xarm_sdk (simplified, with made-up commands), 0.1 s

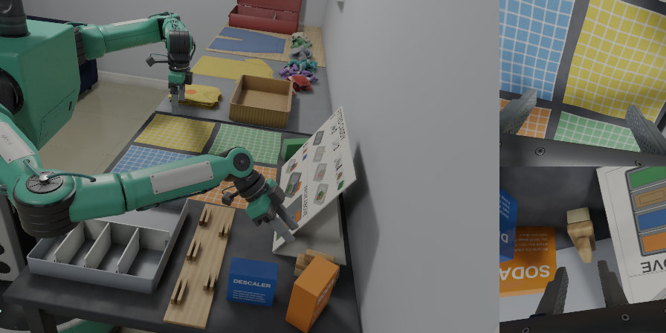R 837 -364 921, 71 -19 -67, 25 97 -1, 37. L 468 178 965, 0 0 -100, 0 100 0, 110. Base. Camera 703 -1055 1523, 2 84 -53, 99 4 11
right.set_servo_cartesian([836.8, -364.1, 920.8, -179.5, 47.6, 165.9])
right.set_gripper_position(287)
left.set_servo_cartesian([468.3, 178.4, 965.4, 180.0, -0.1, -179.9])
left.set_gripper_position(850)
base.move(0.0, 0.0, 0.0)

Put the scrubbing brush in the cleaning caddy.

right.set_servo_cartesian([842.7, -364.1, 918.8, -179.8, 48.4, 166.5])
left.set_servo_cartesian([468.1, 178.1, 965.5, 179.9, -0.1, -179.9])
base.move(-0.1, 0.1, 0.0)
